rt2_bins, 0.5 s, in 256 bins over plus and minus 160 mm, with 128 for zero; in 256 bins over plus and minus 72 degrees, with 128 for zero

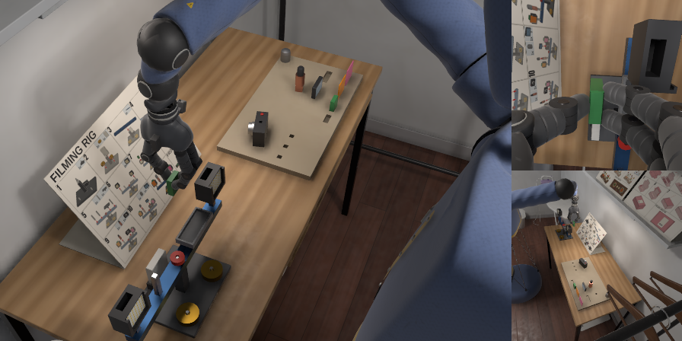R 686 67 247, 0 0 -100, -96 -29 0, 8, tips 0 -17 176, 15 14 178, -15 14 178. Base. Camera 21 590 1156, 43 -52 -73, -77 -64 0

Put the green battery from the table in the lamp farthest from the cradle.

0 86 207 158 128 128 128 255 128 128 128 128 128 128 128 128 128 128 128 128
